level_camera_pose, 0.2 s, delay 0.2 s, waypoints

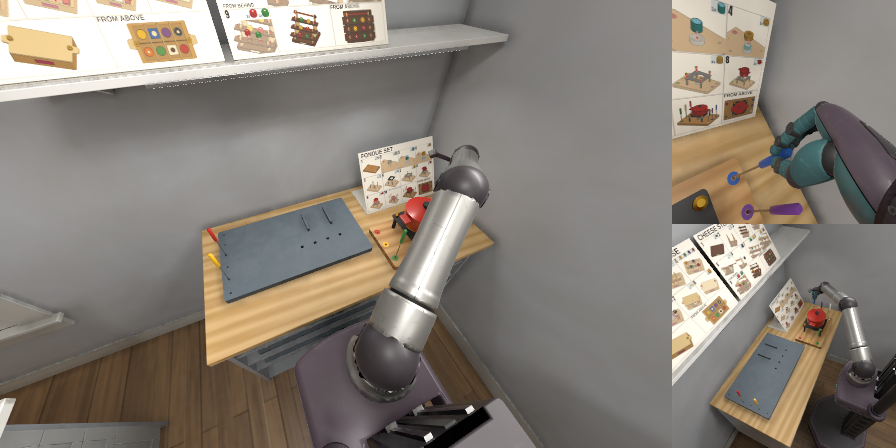R 469 610 763, 2 100 7, 50 -7 86, 2, tips 15 37 124, 24 50 125, 6 58 125, -10 38 58, -22 41 52. Base. Camera 832, 0 76 65, 100 0 0
R617652441502600507550493586002t500500500i500500500m500500500r500500500l500500500 B500500500

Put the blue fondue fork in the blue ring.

R619654441502600507550493586000t500509497i499497498m500494498l500500501
